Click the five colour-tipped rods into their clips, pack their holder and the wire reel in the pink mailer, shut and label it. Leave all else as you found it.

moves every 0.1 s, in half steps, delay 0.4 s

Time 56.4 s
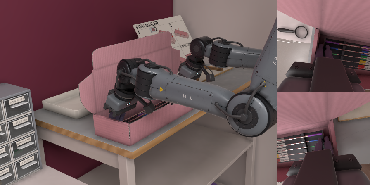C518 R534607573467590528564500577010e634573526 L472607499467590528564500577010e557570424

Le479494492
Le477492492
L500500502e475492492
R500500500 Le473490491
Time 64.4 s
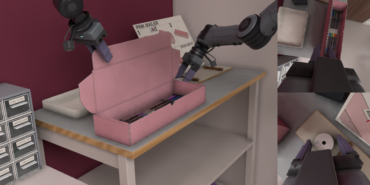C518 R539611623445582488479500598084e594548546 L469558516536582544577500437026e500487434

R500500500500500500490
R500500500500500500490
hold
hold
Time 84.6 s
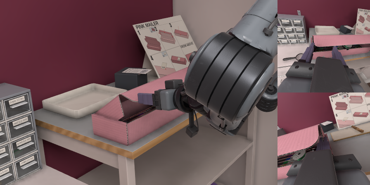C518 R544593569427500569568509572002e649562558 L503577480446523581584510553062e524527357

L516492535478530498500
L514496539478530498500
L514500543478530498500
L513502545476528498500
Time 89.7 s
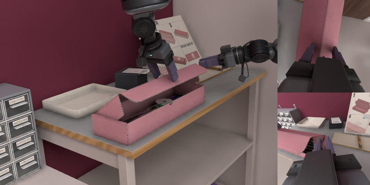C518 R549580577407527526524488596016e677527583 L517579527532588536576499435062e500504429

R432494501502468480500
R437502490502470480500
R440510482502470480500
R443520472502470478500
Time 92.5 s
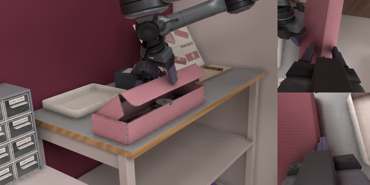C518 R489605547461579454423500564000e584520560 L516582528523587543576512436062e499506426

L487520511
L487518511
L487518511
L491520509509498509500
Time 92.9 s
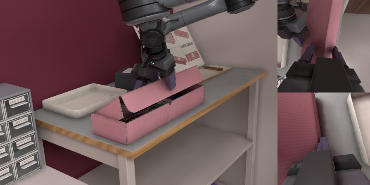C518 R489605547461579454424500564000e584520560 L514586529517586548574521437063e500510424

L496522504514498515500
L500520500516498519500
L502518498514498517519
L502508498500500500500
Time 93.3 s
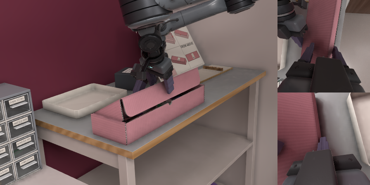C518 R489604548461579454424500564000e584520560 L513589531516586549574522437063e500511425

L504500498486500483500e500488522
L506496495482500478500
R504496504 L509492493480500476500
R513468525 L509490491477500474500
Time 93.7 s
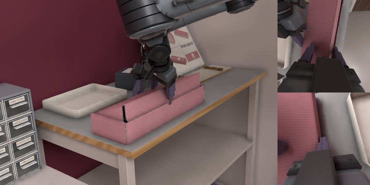C518 R489604548461579454423500564000e583520560 L514593530508583556572534439064e500515420

R519440552502500500530 L509492493480500476500
R525442568509500505500 L510508495488500485500
R529464565517502510500 L511524493495500494500
R531482567523502514500 L513536491
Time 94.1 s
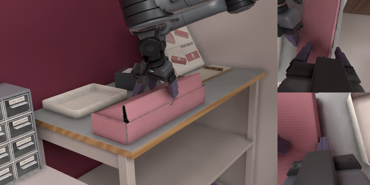C518 R490602549461580454423500564000e585519563 L515591528525587542576509436083e501511428

R529492569528502515500 L513544491
R527494570530502517500e565492548 L510536495
R525494570530502517500 L508530495
R525496572530504517500 L506522497
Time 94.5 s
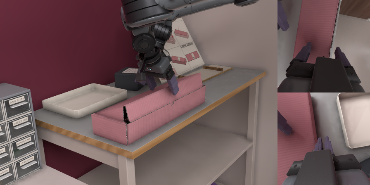C518 R495593563456581462424489565019e594515574 L516591528530587539577502436083e501511430

R527496572530504517500 L506506495498500498460
R527494572530502517500 L499470494498500498460e492474499
R527494570532502517500 L485438489498502500460e487458487
R523492570532504517500 L457438476496500504500e486460477
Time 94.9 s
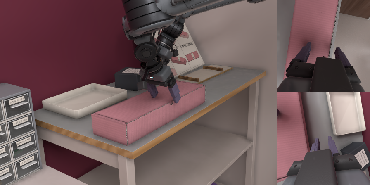C518 R501591581444581484429462560030e612514586 L516598528530588538577501436082e503514431

R523492572530504517500 L438462460495500507500e487468473
R527494572530502517500 L429476453495500507460e487470475
R525494570530502517500 L423482453495500507460e490470477
R518504560530502517500 L421486452495500509460
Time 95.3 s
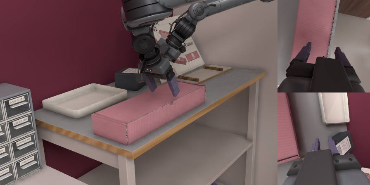C518 R507589597433574505437440549030e625514591 L512588524529589536577501436070e500508428

R511518551530502519500 L425486451493500509460
R500538538532504519500 L423486449493500507466
R491550527530504515500 L429486455495500507500
R489534511517502510500 L455490472
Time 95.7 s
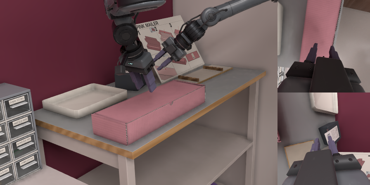C518 R512588610426564520445425536030e633514593 L498584515525591533577502436041e498503423

R496512502 L487498491498500502500
hold
hold
hold
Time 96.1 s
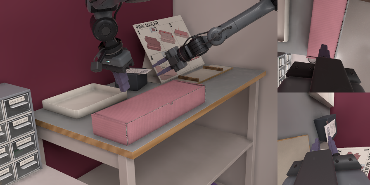C518 R511597618419548534456412519030e633524589 L482580504520594529577504436000e497497419

hold
hold
hold
R486500505
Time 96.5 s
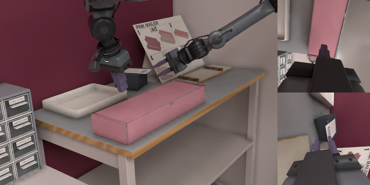C518 R511597618419548534456412519030e633524589 L482581505519594529577504436000e497497419

R473500511
R467498513
R469498513
R469500513
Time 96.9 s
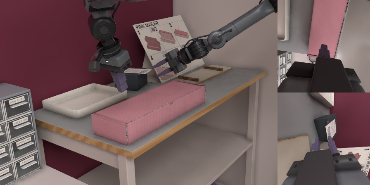C518 R510597619419548534456412519030e632524589 L482581505519594529577504436000e497497419

R471500511
R482500506
hold
hold
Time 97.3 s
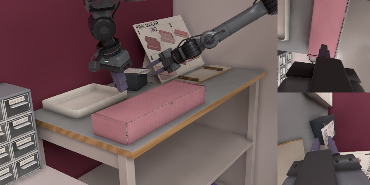C518 R503597622419548534456412519030e625525586 L482581505519594529577504436000e497497419

R502500500500500500470
hold
hold
hold
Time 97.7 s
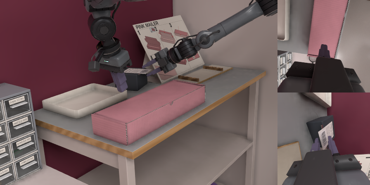C518 R501597622419548534456412519030e622526586 L482581505519594529577504436000e497497419

hold
R500502500
R502510500
R504498500e498488504
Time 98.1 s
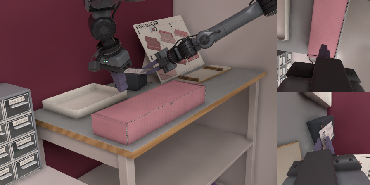C518 R501597622419548534456412519005e622526586 L482581505519594529577504436000e497497419

R504474500e505474514
R506448497
R508438497
R511432485
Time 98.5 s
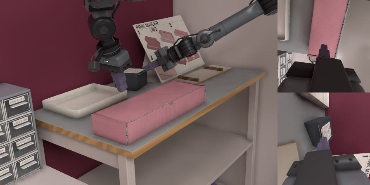C518 R500594623418547534457412518000e623525586 L482581505519594529577504436000e497497419

R513436465500502500500
R512460437500506500500
R509484413500508500500
R506498401500508500500e498504498
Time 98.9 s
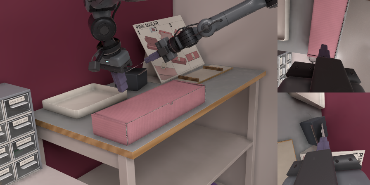C518 R502581621419548534456412519000e629517591 L482581505519594529577504436000e497497419

R506500403500510500500
R506500403500510500500
R506502401500510500500
R506502401500510500500
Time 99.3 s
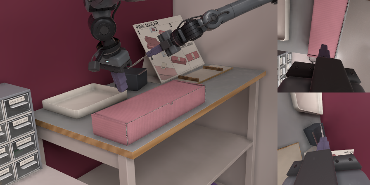C518 R505576603421548539457412521000e632516592 L482581505519594529577504436000e497497419

R504500401500508500500e464516483
R504502403500508500500e456514480
R506500403500510500500
R506502401500510500500
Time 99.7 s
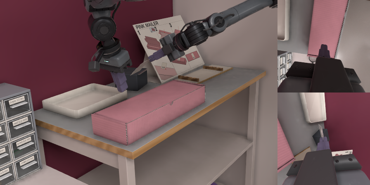C518 R506576581424548545459412525000e628521589 L482581505519594529577504436000e497497419

R506502401500510500500
R506500403500510500500
R506500401500508500500
R506500401500508500500
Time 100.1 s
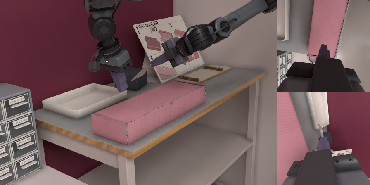C518 R508576559428548550461412527000e617524584 L482581505519594529577504436000e497497419

R507502409500510500500
R503500445
R500500482
hold
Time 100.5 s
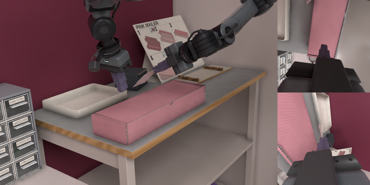C518 R509576537431548554463412530000e602525575 L482581505519594529577504436000e497497419

R500500502
R498502500
R496516502
R497532506500502500500
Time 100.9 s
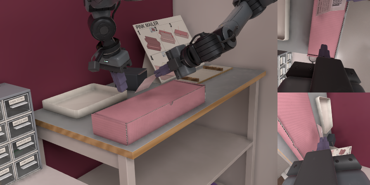C518 R510576530433548556464412531000e597526570 L482581505519594529577504436000e497497419

R500536502
R505530493
R511528491
R513528489
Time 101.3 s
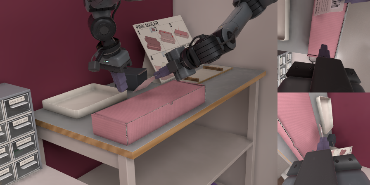C518 R509579531433548556464412531000e597526570 L482581505519594529577504436000e497497419

R513530489
R511530491
R509530493
R507530493500500500512
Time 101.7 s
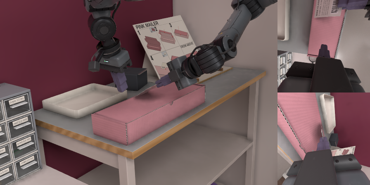C518 R511586530433548557464412531000e595527568 L482581505519594529577504436000e497497419

R506520495
hold
hold
hold
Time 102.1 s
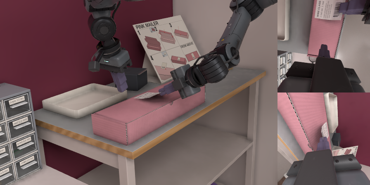C518 R513592528433548557464412531000e593528566 L482581505519594529577504436000e497497419

hold
R502498498
R519494486
R540488476500500500540 L504502504
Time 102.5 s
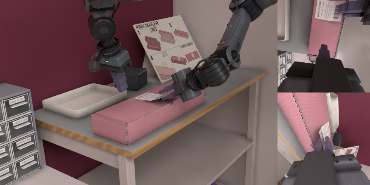C518 R514594527433548557464412531012e592528565 L482581505519594529577504436000e497497419

R560482492500500500540 L523512528
R572480517500500500540 L544522554
R581478542502500500540 L555526567
R582478552502502498540 L557526567
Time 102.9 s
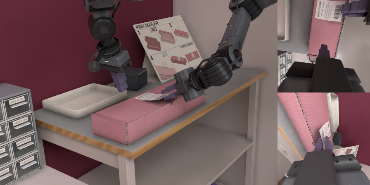C518 R518593524433548557464412531012e592527565 L482581505519594529577504436000e497497419

R580478554500502498540e535448551 L553524563500502500500
R582478556500500500540e543448552 L553524563
R582478556500500500540e551452551 L555526565
R582478554500502500531e553456545 L552528559
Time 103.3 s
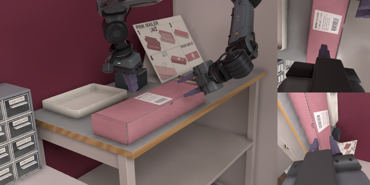C518 R533588530433547557464412531046e593519571 L492585516519594528577504436000e499500427

R584478554e556458541 L539530544
R577478551e558464536 L521534526
R547488531e536478520 L509528509
R515498511 L502516502
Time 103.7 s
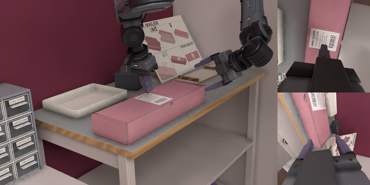C518 R553583543433548557464412531092e604504584 L505592532520594528576503435000e505506443

L496510498
L498512498
R500500502
L500510498
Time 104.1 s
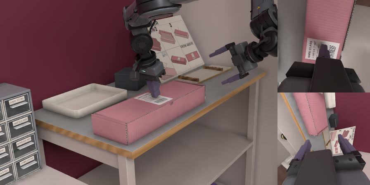C518 R564580550433548557464412531094e611498589 L508598536520594528576503435000e508509447

L500500498
L500492498500500500536
L500490500
hold
hold
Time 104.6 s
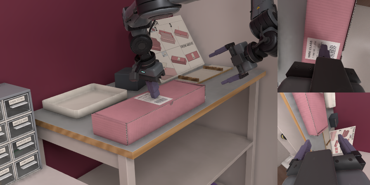C518 R564580550433548557464412531094e612499589 L508598536520594528576503435000e508509447

hold
hold
hold
hold
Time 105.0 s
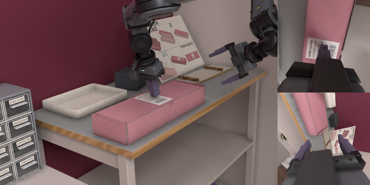C518 R564580550433548557464412531094e612499589 L508596536520594528576503435009e507508447

hold
L500506500
L500510500
L500512500
L500512500
hold
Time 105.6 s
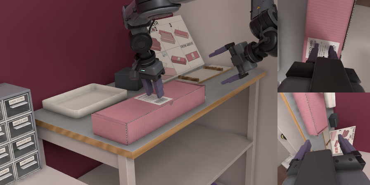C518 R564580550433548557464412531094e612499589 L508597536520594528576503435036e508509447

hold
L500502498
L500492498500500502540
L500490500500500500540
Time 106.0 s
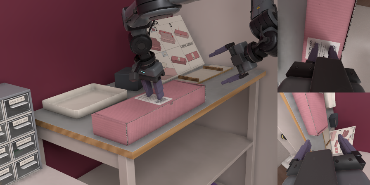C518 R564580550433548557464412531094e612499589 L508598536520594528576503435036e508509447

L500494500500500500540
L500498500500500500540
L500500500500500500540
L500500500500500500535
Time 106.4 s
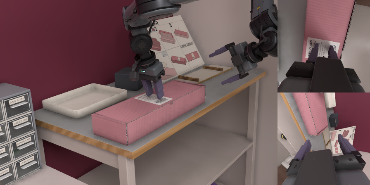C518 R564580550433548557464412531094e612499589 L508597536520594528576504435036e508509447

hold
hold
hold
hold
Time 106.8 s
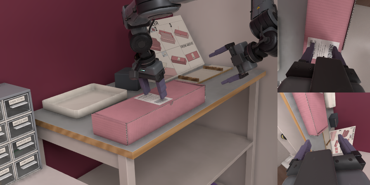C518 R564580550433548557464412531094e612499589 L508596536520594528576503435075e507508447

L500502500
L500506500
L500510500
L500512500
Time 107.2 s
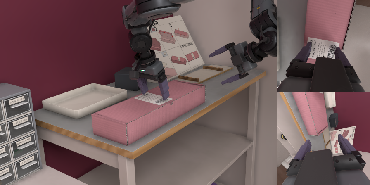C518 R564580550433548557464412531094e612499589 L508596536520594528576503435082e507508447

L500512500
L502512500
L502506500
L502474496e489480493
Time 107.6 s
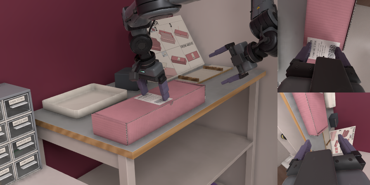C518 R564580550433548557464412531094e612499589 L508598536520594528576503435082e508509447

L501440488500500502512
L492434463504500504500
L488452437507500505500
L488468419507500507500
L490472419507500507500
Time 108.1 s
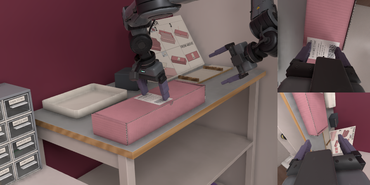C518 R564580550433548557464412531094e612499589 L508596535520594528576503435082e507508447

L490474419507500507500
L488474419507500507500
L490476417507500507500e494482404
L490476425505500508500
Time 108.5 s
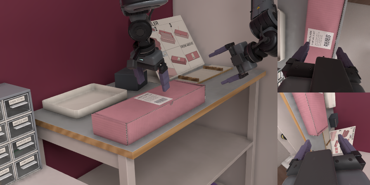C518 R564580550433548557464412531094e612499589 L506584521515593533576511436094e498502423

L493486454
L499498486
hold
hold
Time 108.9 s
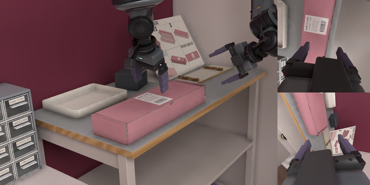C518 R564580550433548557464412531094e612499589 L503578502509592538575519437094e497499402

L500500498500500500500
hold
hold
hold
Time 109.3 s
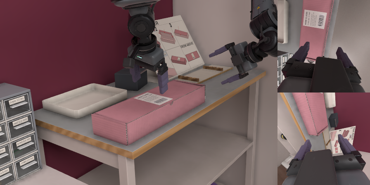C518 R564580550433548557464412531094e612499589 L503576499508592538575520437094e497499400

hold
hold
hold
hold
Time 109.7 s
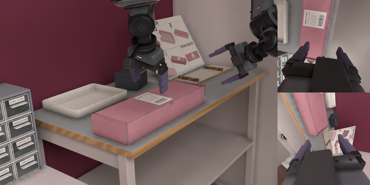C518 R564580550433548557464412531094e612499589 L503576499508592538575520437094e497499400

hold
hold
hold
hold
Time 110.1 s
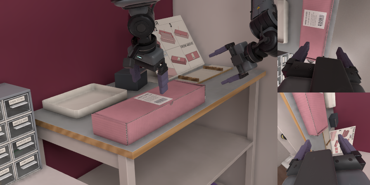C518 R564580550433548557464412531094e612499589 L503576499508592538575520437094e497499400

hold
hold
hold
hold
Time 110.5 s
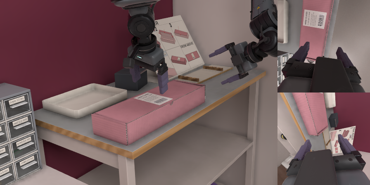C518 R564580550433548557464412531094e612499589 L503576499508592538575520437094e497499400

done
